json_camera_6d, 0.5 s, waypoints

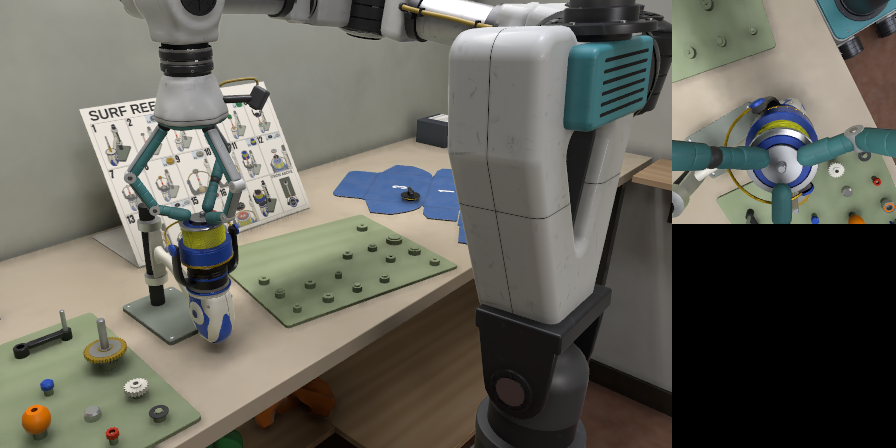R -171 12 767, 0 92 40, -24 38 -89, 24, tips 0 -19 166, 17 8 167, -17 8 167. Camera 486, 1 -92 -39
{"arm": {"position": [-0.171, 0.012, 0.767], "rotation": [0.971, 0.097, -0.217, -0.238, 0.385, -0.892], "gripper": 0.024, "thumb": [0.000, -0.019, 0.166], "index": [0.017, 0.008, 0.167], "middle": [-0.017, 0.008, 0.167]}}

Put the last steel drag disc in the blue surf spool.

{"arm": {"position": [-0.171, 0.012, 0.767], "rotation": [0.971, 0.098, -0.217, -0.238, 0.385, -0.892], "gripper": 0.028, "thumb": [0.000, -0.021, 0.166], "index": [0.019, 0.009, 0.168], "middle": [-0.019, 0.009, 0.168]}}
